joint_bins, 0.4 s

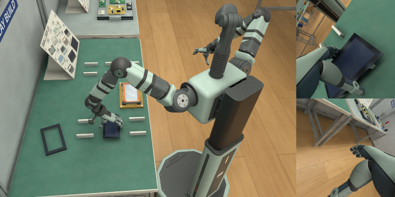R joints 162 44 -9 134 17 18 -36, 418 -324 884, -1 0 -100, 100 -2 -1, 81, tips 13 -28 93, 18 106 93, 3 107 94, -10 107 91. L joints 137 34 -34 101 -15 -54 -159, 316 445 822, 8 12 -99, 51 85 14, 81, tips 13 7 104, 18 -106 93, 3 -107 95, -10 -107 91. Torso joints 672. Base. Camera -524 852 2004, 54 -43 -72, -59 -81 4

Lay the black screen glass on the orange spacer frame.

128 128 128 128 128 128 128 255 128 128 128 128 128 128 128 128 128 128 128 128 128 128 128 128 128 128 128 226 130 124 129 128 128 128 128 128 128 128 128 128 128 128 128 128
